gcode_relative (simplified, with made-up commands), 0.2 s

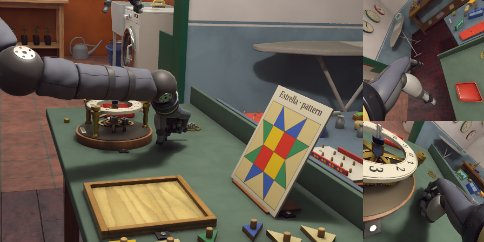R 550 -416 808, 6 15 -99, 79 60 14, 2, tips 18 34 106, 19 57 108, 7 45 63, -10 42 56, -22 42 51. L 631 -25 1109, 0 0 -100, -100 0 0, 96, tips 15 12 123, 21 -106 124, 4 -106 125, -13 -107 122, -28 -104 102. Base. Camera -137 -1465 1230, 55 79 -28, 83 -56 5

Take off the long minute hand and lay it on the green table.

T1 G91 G1 X-0.1 Y-0.1 Z-9.9 A0.0 B0.0 C0.0 S0.0
